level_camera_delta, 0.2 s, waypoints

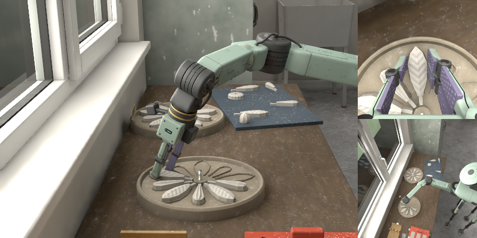R -57 531 1249, -34 92 19, 47 -1 88, 35. Base. Camera 582, -1 31 95, 100 3 0

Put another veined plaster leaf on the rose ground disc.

R500500500500500500515 B500500500
